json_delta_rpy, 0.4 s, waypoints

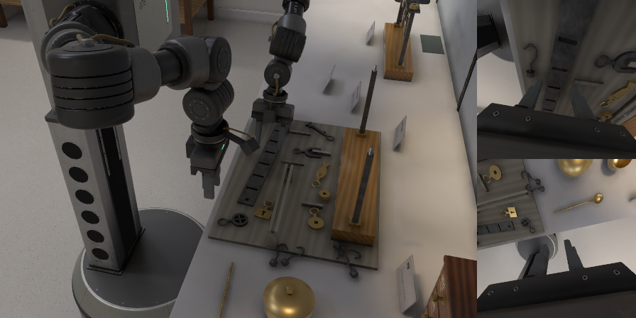R 367 -349 982, 0 0 -100, -1 -100 0, 31. L 420 52 803, -3 -28 -96, 99 -11 0, 55. Base. Camera 578 -1038 1647, -17 75 -64, 97 23 1

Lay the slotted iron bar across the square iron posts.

{"right": {"position": {"x": 0.1, "y": -0.6, "z": -0.4}}, "left": {"position": {"x": -1.4, "y": -10.7, "z": -37.3}, "rotation": {"roll": 0.1, "pitch": 0.0, "yaw": 0.5}}, "base": {"forward": 0.1, "left": 0.0, "turn_left": 0.0}}
